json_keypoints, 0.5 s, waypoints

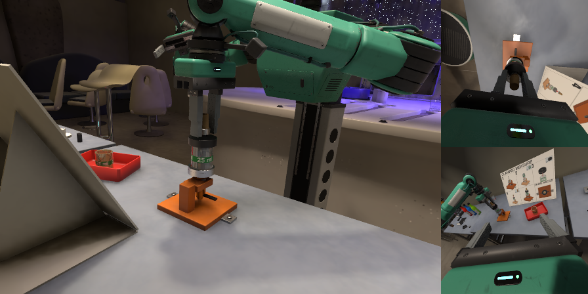R 537 -165 324, 69 63 -36, 57 -77 -28, 110. L 712 266 166, -1 -1 -100, 98 19 -1, 32. Camera 1006 665 275, -62 -74 -28, -78 63 6
{"right": {"points": [454.9, -241.1, 366.9, 500.5, -114.9, 342.1, 574.3, -215.6, 305.9]}, "left": {"points": [713.7, 266.5, 285.9, 737.5, 270.4, 165.6, 686.8, 260.9, 166.3]}}

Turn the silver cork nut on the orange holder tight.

{"right": {"points": [454.8, -240.8, 366.9, 500.4, -114.6, 342.1, 574.2, -215.4, 306.0]}, "left": {"points": [714.4, 266.0, 285.9, 733.0, 265.4, 165.7, 692.2, 265.5, 166.3]}}
